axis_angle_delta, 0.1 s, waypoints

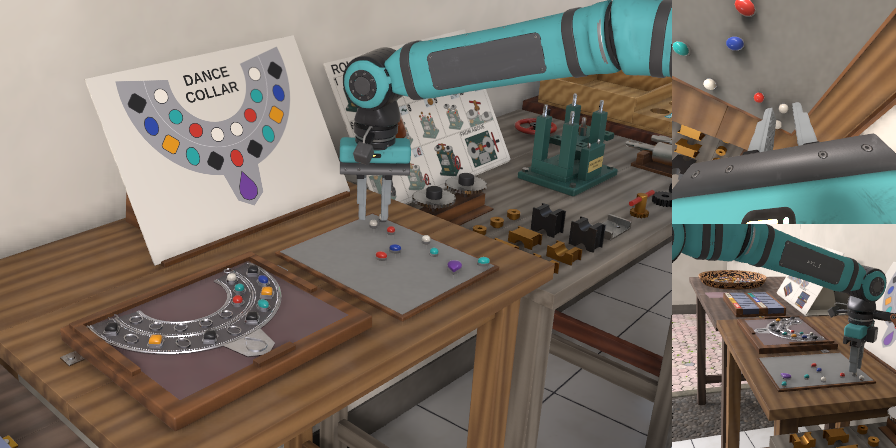R 785 -68 857, 0 0 -100, 90 43 0, 25. Camera 255 1126 1450, 40 -81 -43, -89 -45 1

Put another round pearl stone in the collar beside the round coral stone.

position: 0.0 0.0 -1.2; rotation: -0.94 -0.32 -0.11 0.1
